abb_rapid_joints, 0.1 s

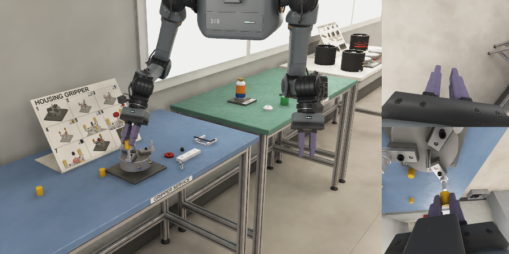R joints -18 21 -4 117 -17 -63 -142, 439 -287 146, 56 -5 -83, 8 100 0, 20. L joints -10 -4 20 121 -34 -84 -153, 427 331 189, 42 9 -90, 22 -98 0, 22. Torso joints 632. Base. Camera 1638 402 727, -87 -33 -36, -35 94 -1
T_ROB_R: MoveAbsJ [-17.5,21.4,-3.8,117.0,-16.6,-62.8,-142.1], vmax, fine, tool0;
T_ROB_R: g_MoveTo 19.7;
T_ROB_L: MoveAbsJ [-10.4,-3.5,19.8,121.1,-33.5,-83.8,-153.4], vmax, fine, tool0;
T_ROB_L: g_MoveTo 21.5;
Set_torso [632.4];
Set_base [0.0,0.0,0.0];

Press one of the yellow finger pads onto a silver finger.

T_ROB_R: MoveAbsJ [-17.7,21.9,-4.6,117.0,-15.5,-62.5,-142.3], vmax, fine, tool0;
T_ROB_R: g_MoveTo 0.2;
Set_base [0.1,0.0,0.0];
